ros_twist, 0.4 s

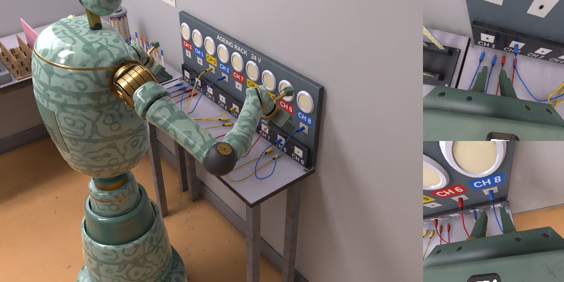R 523 -379 195, 64 -1 -77, -1 -100 0, 28. L 471 344 99, 67 -2 -74, -3 -100 0, 26. Base. Camera -422 -1339 1149, 44 67 -60, 81 -58 -5

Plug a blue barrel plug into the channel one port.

right_twist: {linear: {x: -0.045, y: 0.001, z: 0.011}, angular: {x: 0.00, y: -0.03, z: 0.00}}
right_gripper: {position: 0.028}
left_twist: {linear: {x: 0.110, y: 0.084, z: -0.089}, angular: {x: 0.00, y: 0.04, z: -0.02}}
left_gripper: {position: 0.027}
cmd_vel: {linear: {x: 0.000, y: 0.000}, angular: {z: 0.000}}
